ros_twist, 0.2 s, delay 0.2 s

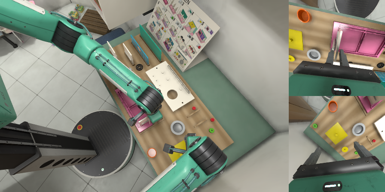R 426 -428 991, -1 0 -100, 59 81 0, 110. L 411 -207 926, 0 0 -100, 8 100 0, 18. Base. Camera 320 -348 1620, 16 32 -93, 81 -58 -6

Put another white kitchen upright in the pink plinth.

right_twist: {linear: {x: 0.000, y: 0.000, z: 0.000}, angular: {x: 0.00, y: 0.00, z: 0.00}}
right_gripper: {position: 0.110}
left_twist: {linear: {x: 0.032, y: 0.114, z: 0.086}, angular: {x: -0.01, y: -0.01, z: 0.47}}
left_gripper: {position: 0.018}
cmd_vel: {linear: {x: 0.000, y: 0.000}, angular: {z: 0.00}}
